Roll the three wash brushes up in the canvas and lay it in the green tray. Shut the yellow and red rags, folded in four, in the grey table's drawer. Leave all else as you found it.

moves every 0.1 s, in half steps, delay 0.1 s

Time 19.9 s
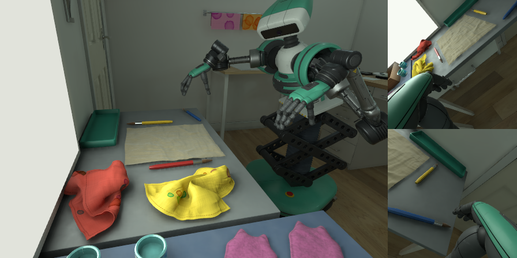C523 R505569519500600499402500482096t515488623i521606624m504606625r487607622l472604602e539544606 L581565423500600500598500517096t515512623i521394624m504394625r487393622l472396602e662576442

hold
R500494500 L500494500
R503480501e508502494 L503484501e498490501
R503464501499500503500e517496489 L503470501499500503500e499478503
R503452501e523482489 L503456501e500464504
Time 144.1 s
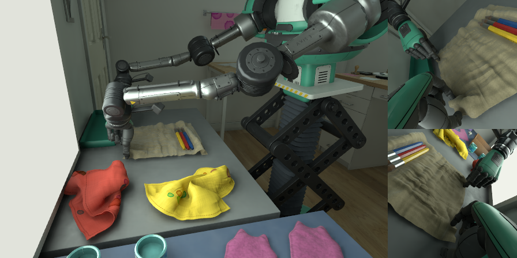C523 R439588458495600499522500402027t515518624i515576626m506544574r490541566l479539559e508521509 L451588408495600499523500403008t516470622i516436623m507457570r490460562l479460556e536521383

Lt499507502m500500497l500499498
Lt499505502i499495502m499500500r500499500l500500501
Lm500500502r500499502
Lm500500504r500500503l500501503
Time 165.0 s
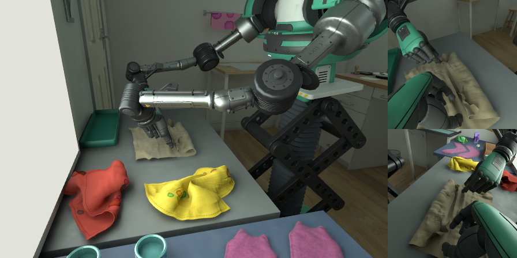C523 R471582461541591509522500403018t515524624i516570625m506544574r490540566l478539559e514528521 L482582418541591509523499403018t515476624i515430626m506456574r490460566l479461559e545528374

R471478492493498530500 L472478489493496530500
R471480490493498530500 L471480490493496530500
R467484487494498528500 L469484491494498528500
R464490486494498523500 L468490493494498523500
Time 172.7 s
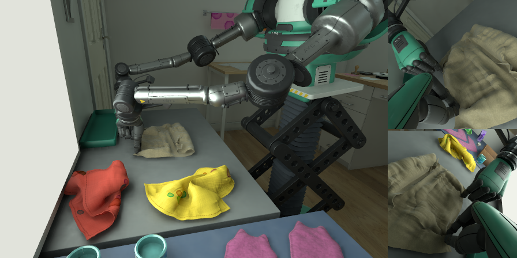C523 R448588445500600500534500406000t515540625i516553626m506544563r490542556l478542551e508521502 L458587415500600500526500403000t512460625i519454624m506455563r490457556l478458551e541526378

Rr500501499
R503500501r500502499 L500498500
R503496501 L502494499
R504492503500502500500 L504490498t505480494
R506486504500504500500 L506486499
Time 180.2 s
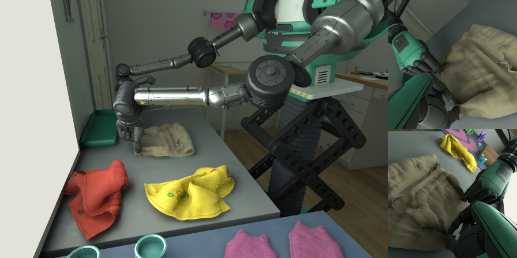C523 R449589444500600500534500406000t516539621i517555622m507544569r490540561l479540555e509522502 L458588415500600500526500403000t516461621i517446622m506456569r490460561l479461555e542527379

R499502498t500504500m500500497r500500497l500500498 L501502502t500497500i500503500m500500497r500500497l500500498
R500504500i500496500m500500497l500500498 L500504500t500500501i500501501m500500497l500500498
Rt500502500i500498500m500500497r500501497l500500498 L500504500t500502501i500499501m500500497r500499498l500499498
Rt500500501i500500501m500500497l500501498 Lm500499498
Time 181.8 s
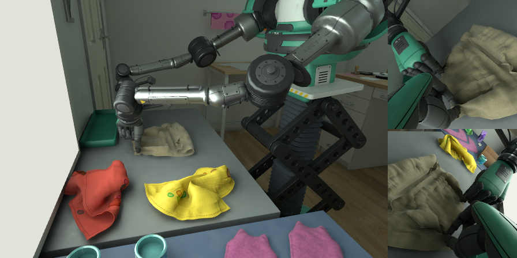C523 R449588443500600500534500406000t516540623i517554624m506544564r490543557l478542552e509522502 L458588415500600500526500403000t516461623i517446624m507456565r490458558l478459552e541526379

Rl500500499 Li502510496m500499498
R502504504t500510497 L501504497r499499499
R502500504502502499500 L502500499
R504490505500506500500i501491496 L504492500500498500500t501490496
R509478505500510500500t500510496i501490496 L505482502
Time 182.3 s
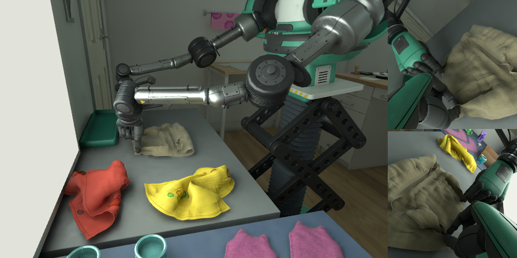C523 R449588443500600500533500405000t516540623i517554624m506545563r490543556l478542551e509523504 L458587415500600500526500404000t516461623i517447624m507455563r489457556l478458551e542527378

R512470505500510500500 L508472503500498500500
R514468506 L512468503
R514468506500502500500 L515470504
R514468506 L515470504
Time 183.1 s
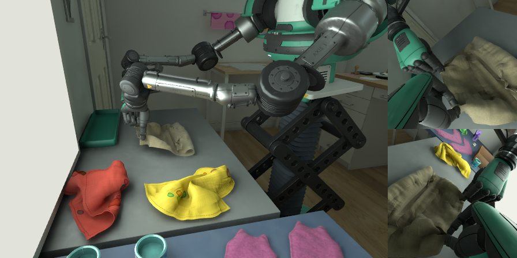C523 R455574446498600500528500404000t516540623i517554624m506545563r490543556l478542551e513528517 L463575417498600499527500404000t516462623i517447624m507455563r489457556l478458551e547529371

R518470505 L516468506
R518470505499500503500 L516468506499500503500
R521472506499500503500 L518470505
R521472507499502503500 L521472506499502503500
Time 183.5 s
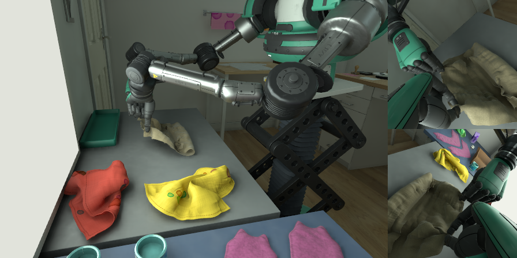C523 R459569447496600499527500404000t516540623i517554624m506545563r490543556l478542551e515529522 L466569418496600499527500404000t516462623i517447624m507455563r489457556l478458551e550529367

R523472506499502503500 L523474506499502503500
R525476506499500503500 L524476508500502504500
R528478506498500505500 L525478506500500504500
R529480508498502505500 L527478505498500505500
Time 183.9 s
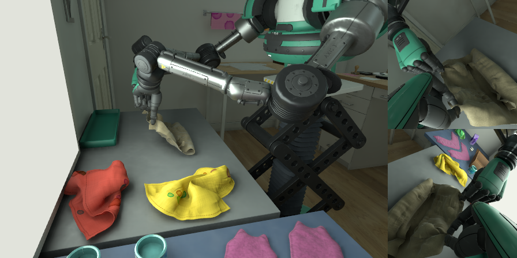C523 R463563448493600499526500404000t516540623i517554624m506545563r490543556l478542551e517530528 L471564419493600498526500403000t516462623i517447624m507455563r489457556l478458551e553530364

R530482507500502504500 L529480506498502505500
R530480507500500504500 L530480507500502504500
R530480507498500505500 L530482507500502504500
R530482507 L529484508498502505500
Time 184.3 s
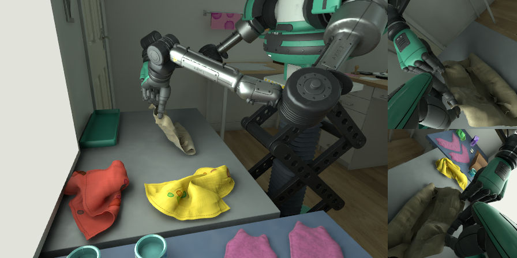C523 R469559450489599498525501403000t516540623i517554624m506545563r490543556l478542551e521531533 L477559420489599498525500403000t516462623i517447624m507455563r489457556l478458551e558531361

R532486507497500504500 L530484507
R532488507498500505500 L532488507498500505500
R535492507498500505500 L533492508498500505500
R535496507499500507500 L535496507499500507500
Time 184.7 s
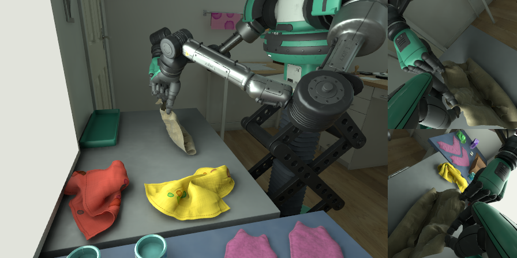C523 R476556451485599496525500403000t516540623i517554624m506545563r490543556l478542551e524531538 L483557422485599496524500403000t516462623i517447624m507455563r489457556l478458551e562532358

R536500509499500507500 L535498507498500505500
R537500508498500505500 L537498507498500505500
R535500507498500505500 L536500509499500507500
R534500506499500507500 L535500507499500507500
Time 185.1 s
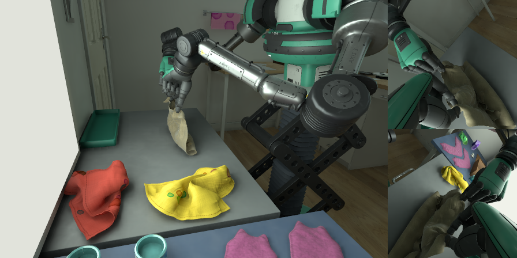C523 R483556453481598495525500403000t516540623i517554624m506545563r490543556l478542551e529532544 L491556423481598495524500403000t516462623i517447624m507455563r489457556l478458551e568533355

R529500506498500505500 L529500506498500505500
R521500506499500503500 L520500504
R511500504 L510500502
L503500501500500500500
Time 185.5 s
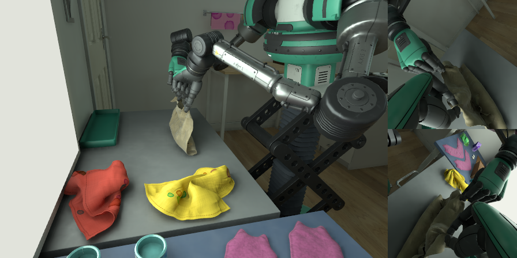C523 R488556454477597495525500403000t516540623i517554624m506545563r490543556l478542551e532532547 L496556424477597494524500403000t516462623i517447624m507455563r489457556l478458551e571533353

hold
hold
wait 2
R503502501499500503500 L505502502
R508504503 L510504502499500503500
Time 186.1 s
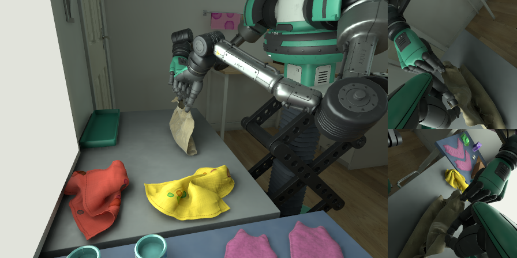C523 R489556454477597495525500403000t516540623i517554624m506545563r490543556l478542551e532532548 L496556425477597494524500403000t516462623i517447624m507455563r489457556l478458551e572533353

R518506505499500503500 L517506503
R524508504499500503500 L523508506500500504500
R527510505498500505500 L526510507500500504500
R529512506 L529512508498500505500
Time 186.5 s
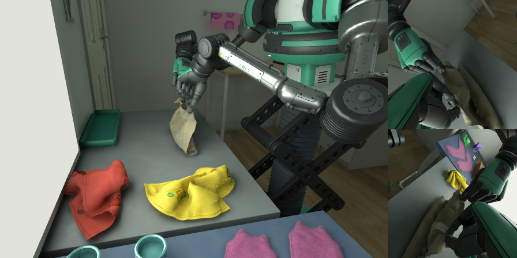C523 R492558454475597494525500403000t516540623i517554624m506545563r490543556l478542551e536532551 L500558425475597494524500403000t516462623i517447624m507455563r489457556l478458551e576534352

R529512506497500504500 L529512508
R528512506500500504500 L528512506499500503500
R528512506500500504500 L528512506500500504500
R527514505498500505500 L528512506498500505500
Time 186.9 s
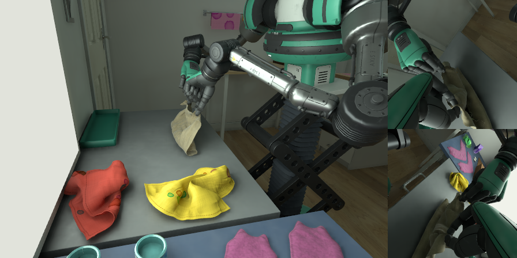C523 R498560456471596493525500403000t516540623i517554624m506545563r490543556l478542551e541531555 L505560427472596493524500403000t516462623i517447624m507455563r489457556l478458551e581534350

R525516506 L525516506
R523518506499500503500 L523518506499500503500
R521522506499500503500 L521522507500500504500
R520524504500500504500 L521522506
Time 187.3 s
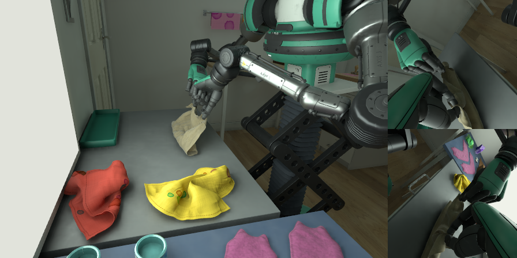C523 R503564457469595492524500403000t516540623i517554624m506545563r490543556l478542551e545530558 L510564428469595492524500403000t516462623i517447624m507455563r489457556l478458551e586535349

R518524505500500504500 L518524505498500505500
R518524505497500504500 L518524505
R518524505497500504500 L518524505499500503500
R518524505500500504500 L518524505499500503500
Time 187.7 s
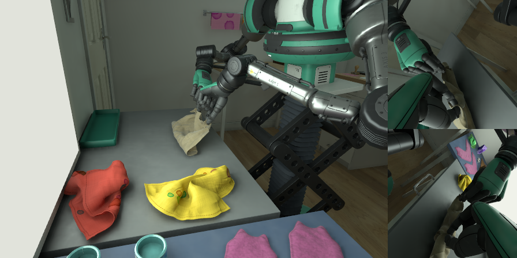C523 R507570458466594491524500403000t516540623i517554624m506545563r490543556l478542551e549530561 L515570429466594491524500403000t516462623i517447624m507455563r489457556l478458551e590535349

R518524505500500504500 L518526505500500504500
R518526505 L517526503498500505500
R515526504497500504500 L515526504
R513528505 L513526505499500503500
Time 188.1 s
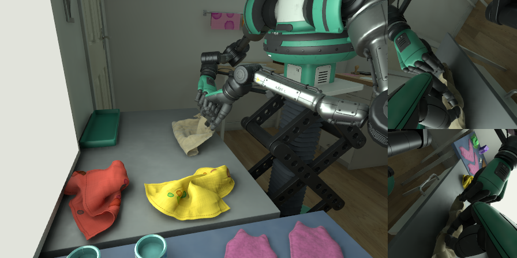C523 R510574459464593491524500403000t516540623i517554624m506545563r490543556l478542551e553529563 L518574430463593491524500403000t516462623i517447624m507455563r489457556l478458551e595535349

R512528503499500503500 L512528503499500503500
R511528504500500504500 L512528503500500504500
R510526502 L511528504
R510526502499500503500 L510526502499500503500
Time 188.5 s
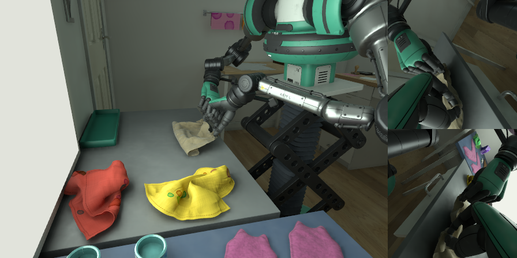C523 R513580459461592490524500403000t516540623i517554624m506545563r490543556l478542551e556529564 L520580431461592490524500403000t516462623i517447624m507455563r489457556l478458551e598536349

R507520501 L507518501
R505512502 L504512500
L503506501
hold
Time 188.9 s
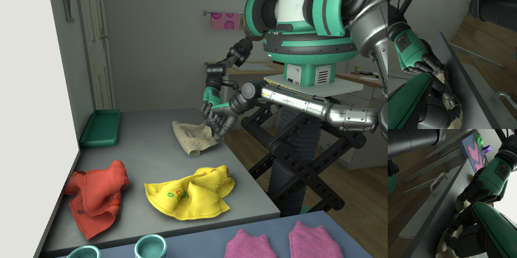C523 R514584460460591490524500403000t516540623i517554624m506545563r490543556l478542551e558529564 L521584431461591490524500403000t516462623i517447624m507455563r489457556l478458551e600536350

R500500500
hold
hold
R500500500501500497500
R500502500502500495500 L500502500502500495500
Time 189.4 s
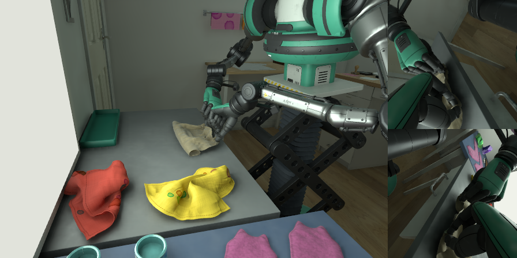C523 R514584460460591490524500403000t516540623i517554624m506545563r490543556l478542551e557529564 L521584431461591490524500403000t516462623i517447624m507455563r489457556l478458551e600536350

R498504501502500490500 L500504500504500489500
R498506501505500487500 L500506500504500485500
R500508500505500482500 L500508500505500482500
R500508500505500482500 L500508500505500482500
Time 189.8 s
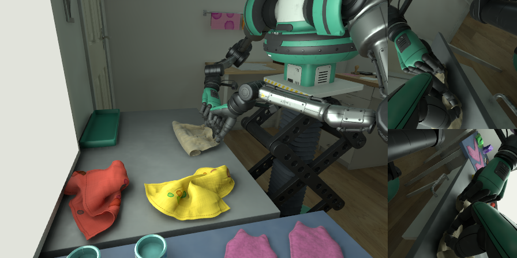C523 R514585460468594492524500403000t516540623i517554624m506545563r490543556l478542551e555531562 L522585431468594492524500403000t516462623i517447624m507455563r489457556l478458551e597536350

R500508500505500482500 L500508500505500482500
R500506500505500482500 L500506500505500482500
R500504500503500488500 L500504500503500488500
R499504498503500492500 L499504498503500492500
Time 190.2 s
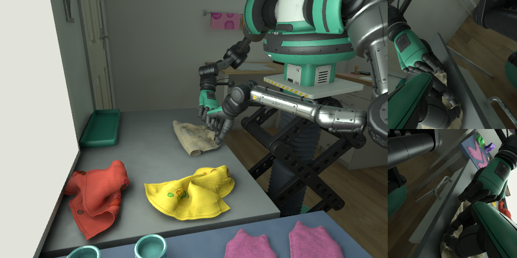C523 R515587460480598495524500403000t516540623i517554624m506545563r490543556l478542551e552532560 L522587431480598495525500403000t516462623i517447624m507455563r489457556l478458551e594537350

L500502500
R500500500
hold
hold
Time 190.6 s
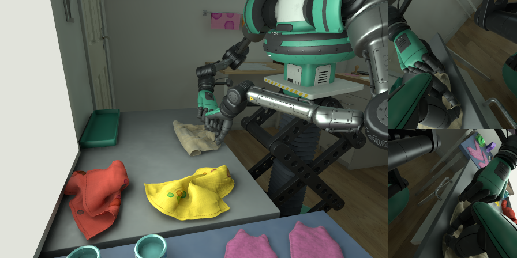C523 R515587460482598496524500403000t516540623i517554624m506545563r490543556l478542551e552533559 L522587431483598496525500403000t516462623i517447624m507455563r489457556l478458551e593537351

hold
R499500503t501510497 L501500497t500490497
R500500504499500498500t500502499i500498499m500500502r500499502l500499501 L502500495499500498500t500497499i500502499m500500502r500501501l500501501
R499500507t500488501i499512501m500498506r500497504l500499503 L502500495t499511501i498487501m500500504r501502506l501503503
R499500507t499478501i498522501m500497508r500498508l501498507 L502500495t499521501i498477501m500503508r500501506l501502507
R498500505t499477501i498522501m500499508 L501500493t499522501i498477501m499501509r500501504
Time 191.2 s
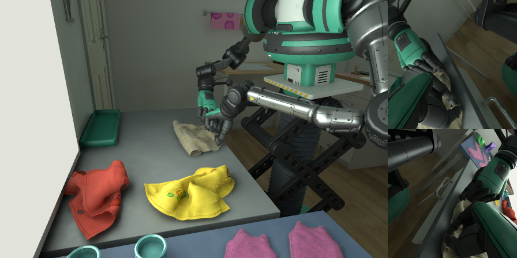C523 R515587461483598495524500403001t516535623i516559624m507544566r490541559l478540553e552532560 L522587430483599496525500403002t516465623i516441624m507455566r490459560l478460553e593536350

R498500505r500500505 L503500492t500516501i499484501r500500502l500500504
R498500505502500499500t500494500m500501504l500500502 L503500492t500510500m500499504r500500502
R499500507i500501500r500500502l500500502 L502500495501500497500i500498500r500500502l500500502
R499500507 L502500495m500500501r500500502
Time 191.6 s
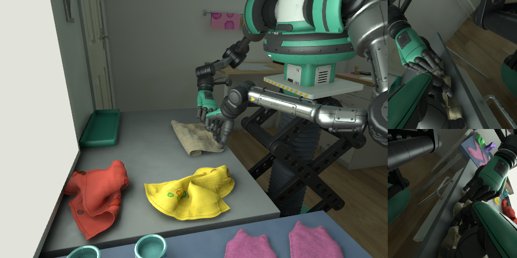C523 R514588462484599496524500403029t515516624i514578625m507544574r490540565l479539559e552531561 L523587429484599496525500403032t514485624i515421626m506456574r490459564l478461559e594535349

R499500507499500498500 L501500493t501502500
R498500505 L501500493i500501500r500501501
R498500505 L502500495t501496500i501503500r500501501
R498500505502500499500 L502500495t501490499i501508499m500500498r500500499l501500498
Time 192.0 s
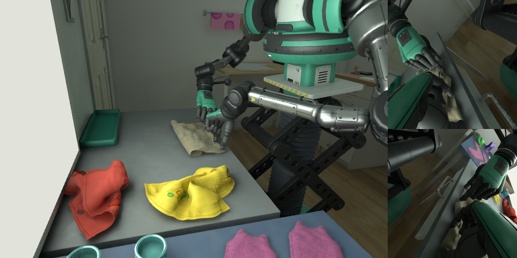C523 R514588463484599496524500403029t515516624i515577625m507544574r490541566l479539560e552530562 L523587428485599496525500403032t515487624i515422625m506456574r490459565l478461560e594535348

R499500507i501500500 L504500494t501485498i501513498m500500497r500500497
R499500507 L504500494501500497500t501487499m500500497l501500497
R499500507 L502500495t500494500i500505500m500500497r500500497
R498500505499500498500 L501500493m500500497r500500497l501500498
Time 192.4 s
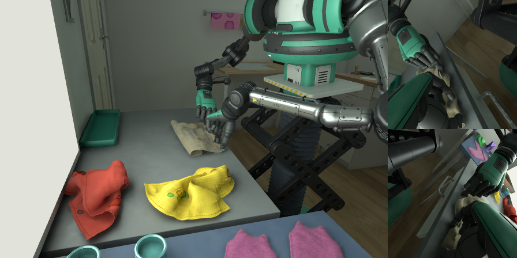C523 R514588465485599496524500403029t515516624i515578625m507544574r490541566l479539560e552529562 L524587426486599496525500403012t516472623i516434623m506457571r490460563l479461557e595534347

R498500505i500499501 L501500493m500500497l500500498
R499500507 L502500495m500500497r500499498l500500498
R499500507502500499500 L502500495t500501501i500500501m500500499l500499499
Ri500498500 Li500499501m500500501r500499501
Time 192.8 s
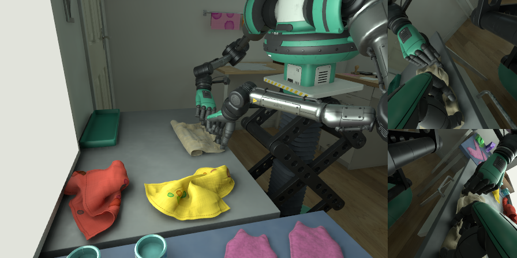C523 R513587466486599496524499403030t515516624i515578626m507544574r490541566l479539560e551528563 L524587425486599496525500403012t515472623i516434624m506457567r490459560l479460555e595533346

Lm500500502r500500502l500500501
Li500501500m500500503r500500503l500501502
Ri500498499 Li499501500
Lm500500502r500500502l500500502
L502502495t500502500i500498500m500500502
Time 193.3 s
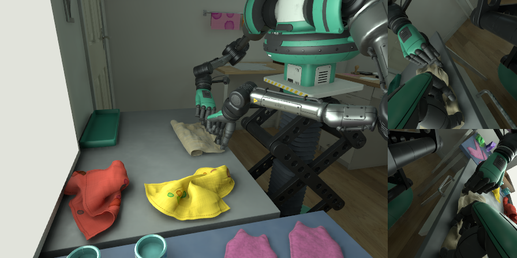C523 R513587466486599496524500403029t515516624i515577625m507544574r490541566l479539560e551528563 L524587425486599496525500403012t515472624i515434625m506457570r490459563l479461556e595533346

R499500503i500499500 L502500490t500506500i500495500m500500502r500500502l500500502
R500494504 L504496485t500508500i500493500m500500502
R502488504 L507490483t500508500i500494500m500500502r500500502
R504480505i500501500 L507480488m500500502r500501501l501500501
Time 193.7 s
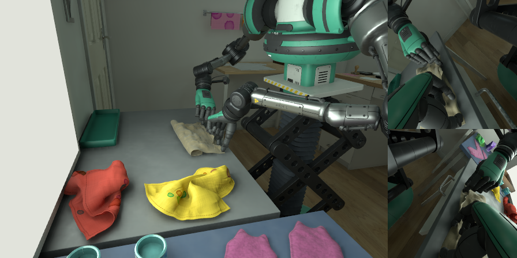C523 R513586467486599496524500403029t515516624i515576625m507544574r490541566l479539560e551527564 L525587422486599496524500403022t515479624i515427625m506457573r490459565l478461559e597530344

R504474505 L505472493r500501501
R499470503501502497500 L499470494501500497500
R491470504500504496500 L492470493502498495500
R484472503501504493500 L485472492503496492500
